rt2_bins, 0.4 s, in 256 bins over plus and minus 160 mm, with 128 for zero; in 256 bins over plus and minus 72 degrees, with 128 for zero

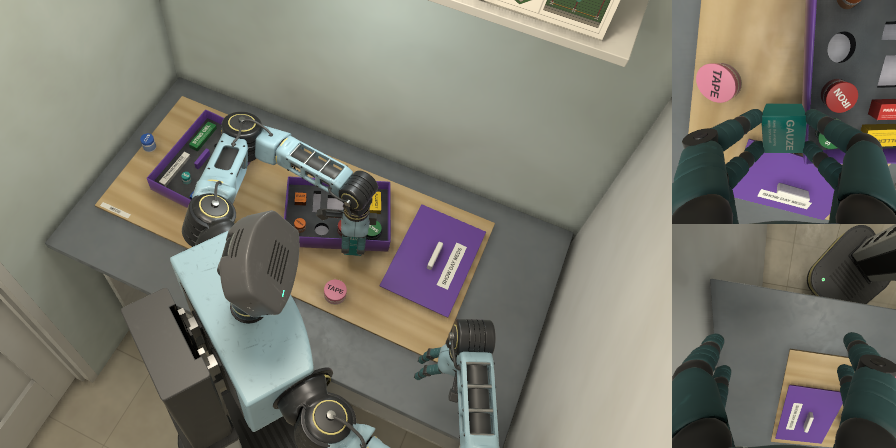R 382 -238 199, 0 0 -100, -69 72 0, 112, tips 19 -66 131, 19 66 131, -19 66 131, -19 -66 131. L 400 179 118, 0 -1 -100, 57 82 -1, 38, tips 19 27 131, 19 -27 130, -19 -27 131, -19 27 131. Base. Camera -90 -475 1555, 28 43 -86, 86 -50 3

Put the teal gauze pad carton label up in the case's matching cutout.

0 128 128 128 128 128 128 0 128 128 128 128 128 128 128 128 128 128 128 128 148 196 135 128 128 130 201 128 128 128 128 128 128 128 128 128 128 128 128 128 128 128
